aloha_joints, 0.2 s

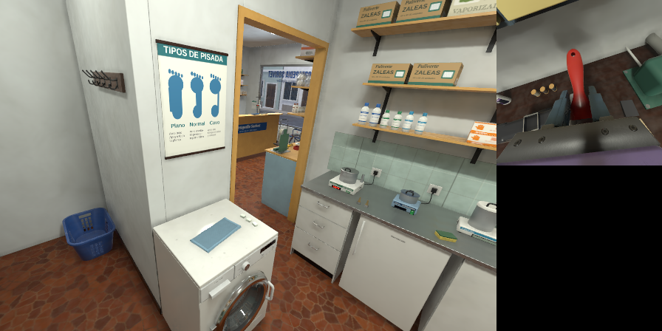R joints -12 3 -11 31 -35 0 -112, 592 89 349, 74 -7 -66, -13 -99 -3, 36. Torso joints 178. Base. Camera -1785 -320 857, -65 67 -36, 69 72 7
[-0.216, 0.059, -0.196, 0.542, -0.608, 0.007, -1.949, 0.38, 0.178, 0.000, 0.000, 0.000]

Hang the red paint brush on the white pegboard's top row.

[-0.315, 0.048, -0.211, 0.535, -0.583, 0.037, -1.909, 0.01, 0.178, 0.000, 0.000, 0.000]
